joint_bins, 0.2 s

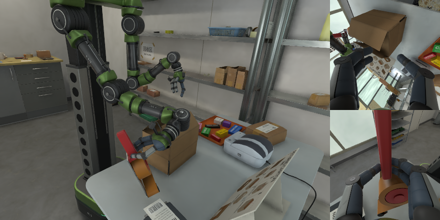R joints -6 32 52 -69 -99 -154, 548 -355 232, -68 -59 -44, -66 75 1, 15, tips 0 -15 144, 12 18 146, -12 18 146. L joints 13 -6 137 3 -106 -102, 452 200 318, 32 -61 -73, 26 80 -54, 54, tips 0 36 145, 12 -35 146, -12 -35 147. Torso joints 658. Base. Camera 940 -813 666, -46 80 -39, 86 51 4

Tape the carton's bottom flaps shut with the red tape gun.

128 129 126 128 129 129 1 128 128 128 128 128 128 128 128 128 127 128 127 127 128 129 110 128 128 128 128 128 128 128 128 128 128 113 158 113
